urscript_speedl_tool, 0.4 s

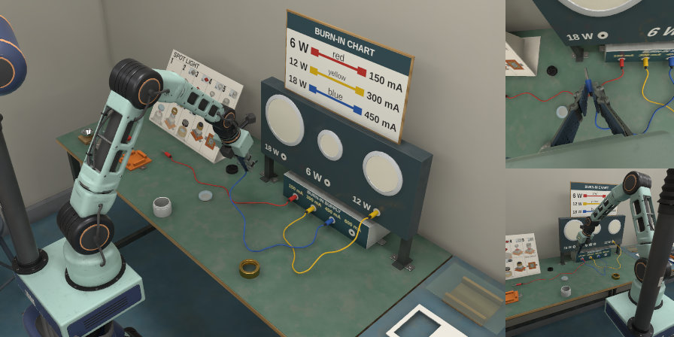R -26 1062 1503, 25 88 40, 84 1 -54, 12. Base. Camera 1229, 0 58 81, 100 1 0

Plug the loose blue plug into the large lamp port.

speedl(in_tool([0.087, 0.058, 0.040, -0.27, 0.00, 0.49]), a=5)
rq_move(255)
set_base([0.000, 0.000, 0.000])
